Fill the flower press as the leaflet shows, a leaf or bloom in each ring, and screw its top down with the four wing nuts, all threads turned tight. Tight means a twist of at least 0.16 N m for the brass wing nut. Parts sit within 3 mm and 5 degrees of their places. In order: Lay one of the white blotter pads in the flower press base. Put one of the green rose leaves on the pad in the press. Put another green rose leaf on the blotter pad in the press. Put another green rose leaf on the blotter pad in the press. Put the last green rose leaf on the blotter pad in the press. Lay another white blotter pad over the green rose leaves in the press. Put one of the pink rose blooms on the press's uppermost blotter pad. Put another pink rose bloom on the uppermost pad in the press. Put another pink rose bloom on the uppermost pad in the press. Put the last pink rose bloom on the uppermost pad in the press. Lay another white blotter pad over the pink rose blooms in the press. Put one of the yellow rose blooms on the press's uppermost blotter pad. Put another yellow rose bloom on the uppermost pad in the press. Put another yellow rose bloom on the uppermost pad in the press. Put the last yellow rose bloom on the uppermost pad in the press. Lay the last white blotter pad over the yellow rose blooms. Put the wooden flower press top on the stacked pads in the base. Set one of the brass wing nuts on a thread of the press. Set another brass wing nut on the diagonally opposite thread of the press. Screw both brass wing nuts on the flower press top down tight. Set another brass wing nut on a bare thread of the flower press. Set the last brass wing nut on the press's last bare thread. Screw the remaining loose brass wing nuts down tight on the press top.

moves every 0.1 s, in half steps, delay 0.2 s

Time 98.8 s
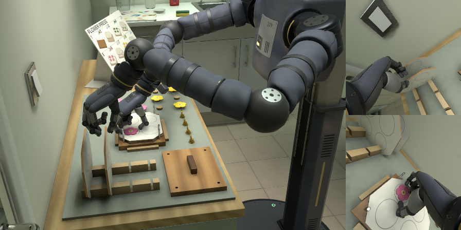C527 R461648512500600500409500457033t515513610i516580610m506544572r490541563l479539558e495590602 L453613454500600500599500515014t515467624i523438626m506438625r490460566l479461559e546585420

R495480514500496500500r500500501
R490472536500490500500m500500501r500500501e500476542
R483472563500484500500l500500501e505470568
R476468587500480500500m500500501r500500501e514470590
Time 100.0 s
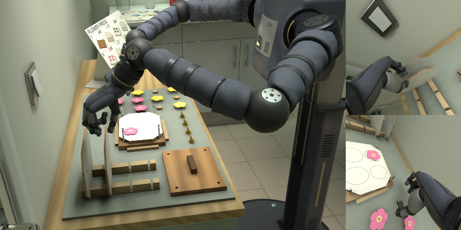C527 R446640561500600500434500425034t515513610i515580610m506544574r490541566l478539559e508579643 L453613454500600500599500515014t515467624i523438626m506438625r490460566l479461559e546585420

R476538587500478500500
R483530563500484500500
R488518541500490500500
R495508518
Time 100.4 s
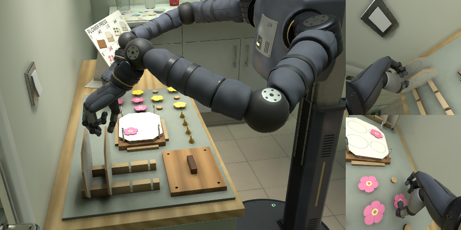C527 R440647580500600500447500415034t515513610i515580610m506544574r490541566l478539559e513583648 L453613454500600500599500515014t515467624i523438626m506438625r490460566l479461559e546585420

hold
R500500500
R500500500
R500502500500498500500
R500516500
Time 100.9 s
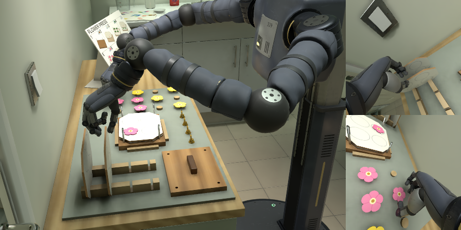C527 R439648582500600500449500414034t515513610i515580610m506544574r490541566l478539559e513584648 L453613454500600500599500515014t515467624i523438626m506438625r490460566l479461559e546585420

R500528500
R500528500
R502522500
R502512500
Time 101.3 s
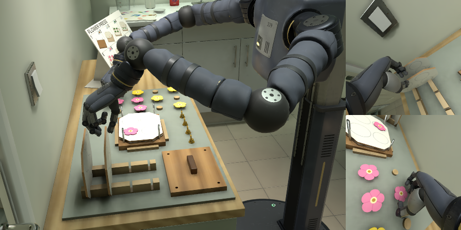C527 R439652582500600500449500414034t515513610i515580610m506544574r490541566l478539559e513585648 L453613454500600500599500515014t515467624i523438626m506438625r490460566l479461559e546585420

R500504500
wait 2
Rt501504497i501496497
Rt501505497i501495497
Rt501505497i501495498
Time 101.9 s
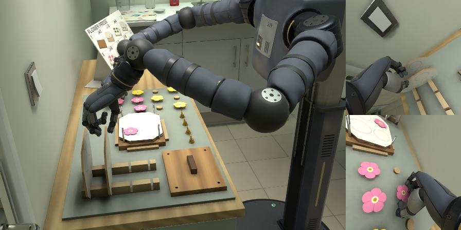C527 R439655582500600500449500414034t515513609i515580610m506544574r490541566l478539559e513587647 L453613454500600500599500515014t515467624i523438626m506438625r490460566l479461559e546585420

Rt501505499i501495500
Rt500501500i500499500
Rt499502499i500498499m500500498r500500499l501500499
Rm500500497r500500497l501500498
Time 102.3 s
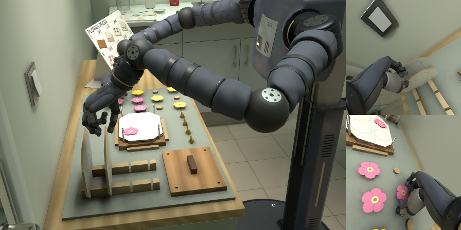C527 R439655582500600500449500414027t517518607i516575608m506544574r490541566l478539559e513587647 L453613454500600500599500515014t515467624i523438626m506438625r490460566l479461559e546585420

Rt500503499i500497499m500500497l501500497
R500498500t500502500m500500497r500500497
R502486494e498486502
R505470484m500500498r500501498l500501498
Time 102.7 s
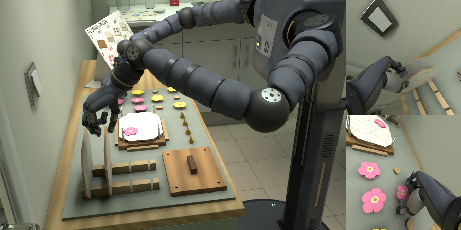C527 R439655582500600500449500414026t516518606i516576607m506544571r490541563l479540557e513587647 L453613454500600500599500515014t515467624i523438626m506438625r490460566l479461559e546585420

R512452463
R520438443500498500500
R525428425500496500500
R530426413
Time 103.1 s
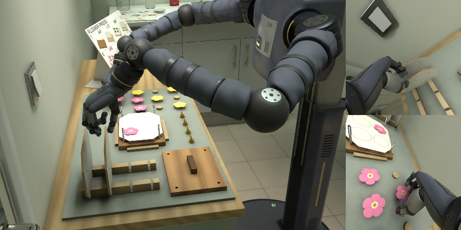C527 R441649578500600500449500414027t516518607i516576607m506544569r490541561l479540555e512583647 L453613454500600500599500515014t515467624i523438626m506438625r490460566l479461559e546585420

R534442400500498500500e469470465
R535462390500496500500
R537482386500496500500
R539504388500496500500
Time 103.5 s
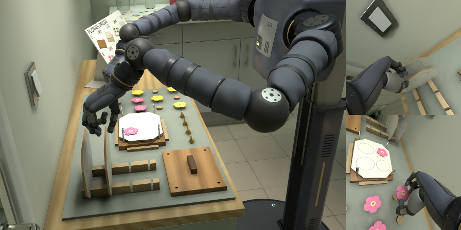C527 R449633556500600500452500413027t516518607i516576607m506544568r490541561l479541555e505576640 L453612454500600500599500515014t515467624i523438626m506438625r490460566l479461559e546585420

R532536407
R525560429500498500500e480528449
R514560459e489522466
R505546484
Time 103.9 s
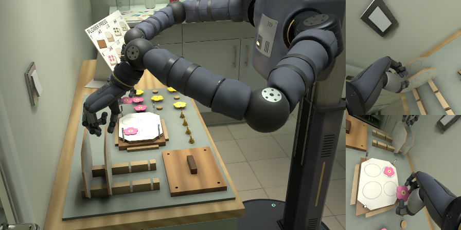C527 R456635536500600500453500411027t516518607i516576607m506544568r490541561l479541555e500578629 L453613454500600500599500515014t515467624i523438626m506438625r490460566l479461559e546585420

R502524496
hold
hold
hold
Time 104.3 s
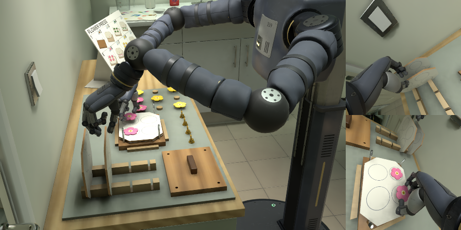C527 R458645530500600500454500411027t516518607i516576607m506544568r490541561l479541555e498582624 L453613454500600500599500515014t515467624i523438626m506438625r490460566l479461559e546585420

R500508502
R500516502
R500516502
R500512500
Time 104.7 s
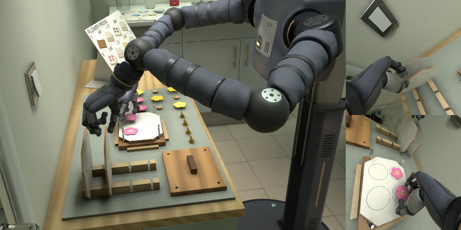C527 R458647530500600500454500411027t516518607i516576607m506544568r490541561l479541555e499583624 L453613454500600500599500515014t515467624i523438626m506438625r490460566l479461559e546585420

R500508500
hold
hold
hold
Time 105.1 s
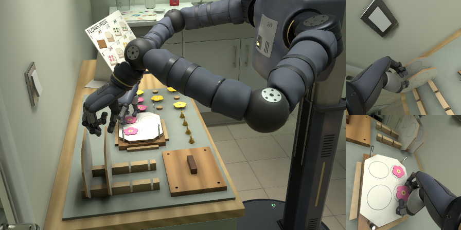C527 R458649530500600500454500411027t516518607i516576607m506544568r490541561l479541555e499584624 L453613454500600500599500515014t515467624i523438626m506438625r490460566l479461559e546585420

Rt500501500i500499500
Rt500501500i500499500
Rt499498500i500502500
Rt499497501i499503501
Rt499495503i499504503m500500501r500500501l500500501
Rm500500503r500500502l500499502
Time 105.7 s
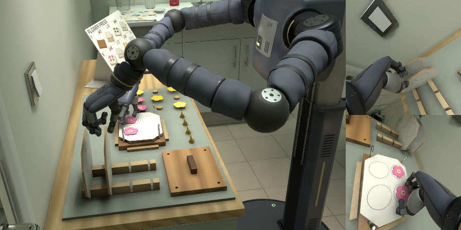C527 R458649530500600500454500411028t515517607i516577608m506544568r490541561l479541555e499584624 L453613454500600500599500515014t515467624i523438626m506438625r490460566l479461559e546585420

Rm500500504r500499503l500498503
Rr500499503l501499503
R500494500i500501500r500500502
R500480502t501500500r500500501
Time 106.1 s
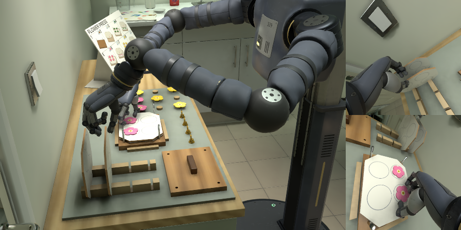C527 R458648530500600500454500411033t515513610i515579610m506543571r490541563l478539557e499584624 L453613454500600500599500515014t515467624i523438626m506438625r490460566l479461559e546585420

R503466518m500500501r500500501
R508460544
R515470573m500500501r500500501l500500501
R518492601m500500501
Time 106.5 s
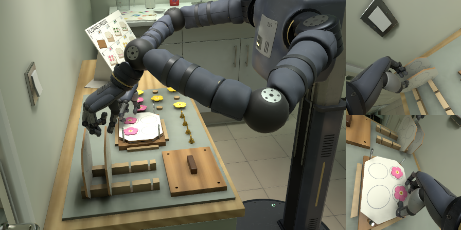C527 R458645532500600500454500411034t515513610i515580610m506544573r490540565l479539559e499582626 L453613454500600500599500515014t515467624i523438626m506438625r490460566l479461559e546585420

R521514611e556492588
R521530607e555498574
R516536585e548500558
R510530558 L500500498
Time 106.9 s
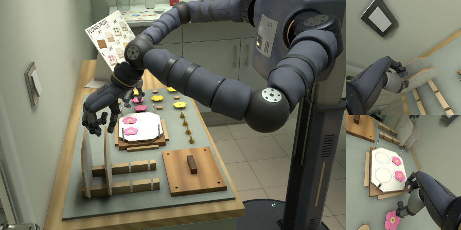C527 R462643555499600500454500411034t516513610i515580610m506544574r490540566l479539560e511580648 L453613454500600500599500515014t515467624i523438626m506438625r490460566l479461559e546585420

R505518532
R503508512
hold
hold
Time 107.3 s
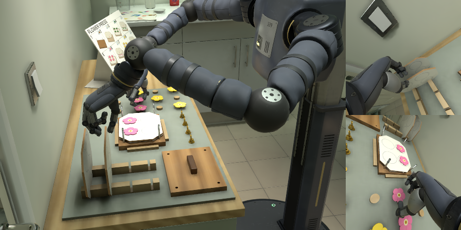C527 R464648566500600500454500411034t516513610i515580610m506544574r490540566l479539560e516580653 L453613454500600500599500515014t515467624i523438626m506438625r490460566l479461559e546585420

R500514500
R500528500
R500530500
R500522498
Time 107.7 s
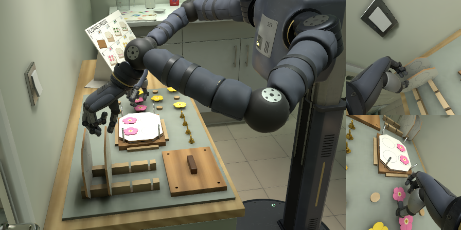C527 R464651567500600500454500411034t516513610i515580610m506544574r490540566l479539560e516581652 L453613454500600500599500515014t515467624i523438626m506438625r490460566l479461559e546585420

R500512500
hold
hold
hold
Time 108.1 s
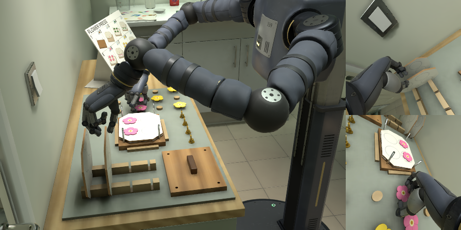C527 R464655566500600500454500411034t516513610i515580610m506544574r490540566l479539560e516583651 L453613454500600500599500515014t515467624i523438626m506438625r490460566l479461559e546585420

Rt501504497i501495497
hold
Rt501504497i501496498
Rt500504499i500495500
Rt500501500i500499500
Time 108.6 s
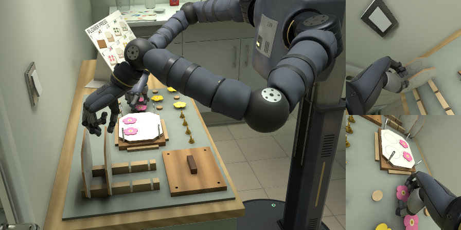C527 R464655567500600500454500411029t516516607i516577608m506544574r490540566l479539560e516583652 L453613454500600500599500515014t515467624i523438626m506438625r490460566l479461559e546585420

Rt499503499i500498499m500500498r500500499l500500499
Rt500503499m500500497r500500497l500500497
Ri500497499m500500497
R502494496m500500497r500500497l501500497
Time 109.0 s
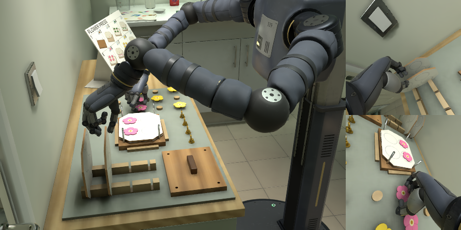C527 R464655567500600500454500411027t516518607i516576607m506544573r490540565l479539559e516583652 L453613454500600500599500515014t515467624i523438626m506438625r490460566l479461559e546585420

R502480492
R503462478
R508446460
R516432441m500500499r500501499l500501499
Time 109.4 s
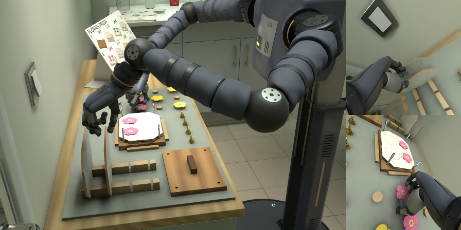C527 R464652565500600500454500411026t516518607i516576607m506544570r490540562l479539556e515581651 L453613454500600500599500515014t515467624i523438626m506438625r490460566l479461559e546585420

R517424427
R520432413e458474454
R522450401e451482438
R524482395e451498426
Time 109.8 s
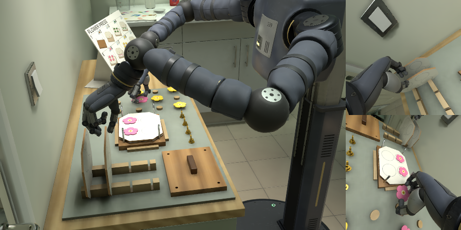C527 R467637551500600500454500411026t516518607i516576607m506544569r490541561l479540555e508577644 L453612454500600500599500515014t515467624i523438626m506438625r490460566l479461559e546585420

R524518393e454516416
R522540399
R520552411
R517548431
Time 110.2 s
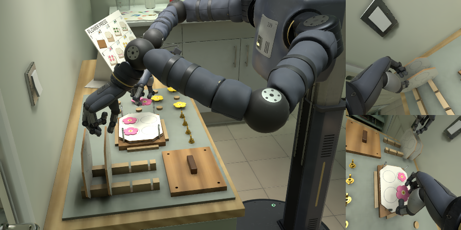C527 R472634531500600500454500411026t516518607i516576607m506544569r490541561l479540555e500577631 L453613454500600500599500515014t515467624i523438626m506438625r490460566l479461559e546585420

R512536453
R507520474
R504508490
hold
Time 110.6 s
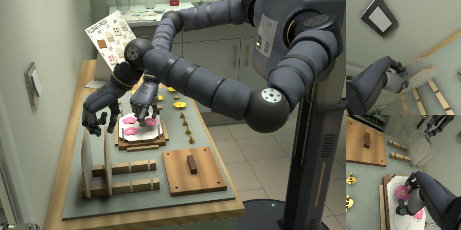C527 R476645515500600501454501411026t516518607i516576607m506544569r490541561l479540555e496585615 L453613454500600500599500515014t515467624i523438626m506438625r490460566l479461559e546585420

hold
hold
R500508502498502500500
R500516502
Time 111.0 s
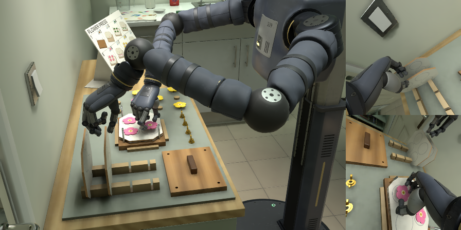C527 R477645514500600500454500411026t516518607i516576607m506544569r490541561l479540555e496586615 L453613454500600500599500515014t515467624i523438626m506438625r490460566l479461559e546585420

R500516502500502500500
R498512500
hold
hold
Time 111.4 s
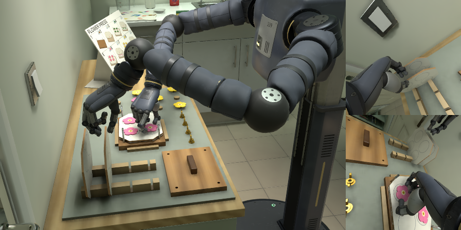C527 R477648514500600500453500412026t516518607i516576607m506544569r490541561l479540555e497588615 L453613454500600500599500515014t515467624i523438626m506438625r490460566l479461559e546585420

hold
Rt500501500i500498500
Rt499500500i500499500
Rt499498500i500502500
Rt500497501i500503501
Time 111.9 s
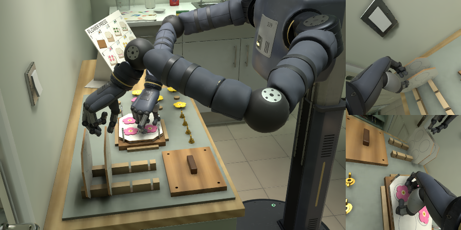C527 R476649514500600500453500412026t516518607i516576608m506544569r490541561l479540555e497588615 L453613454500600500599500515014t515467624i523438626m506438625r490460566l479461559e546585420

Rt500496503i499504503m500500501r500500501l500500501
Rm500500503r500500502l500500502
Rm500500504r500499503l500499503
Rm500500504r500499503
R500494500
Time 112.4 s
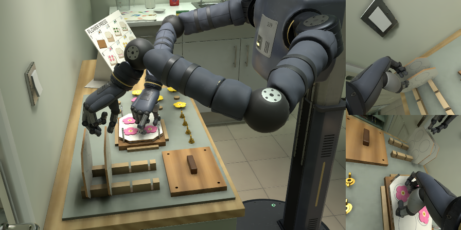C527 R476649514500600500453500412032t516514609i515580610m506544570r490541562l479540556e497588615 L453613454500600500599500515014t515467624i523438626m506438625r490460566l479461559e546585420

R500480502t500499500l500500501
R499462512r500500501l500500501e497470514
R495446530500502500500
R488448559500506500500l501500501
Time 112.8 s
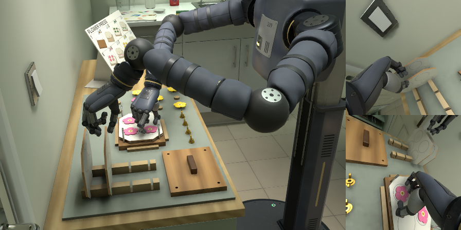C527 R476647514500600500453500412033t516514610i515580611m506543574r491540565l478539558e497587615 L453613454500600500599500515014t515467624i523438626m506438625r490460566l479461559e546585420

R480470591500508500500t499500500
R475488613500510500500
R475496619500512498500m500500501r499500501
R475502619500510498500e552482586
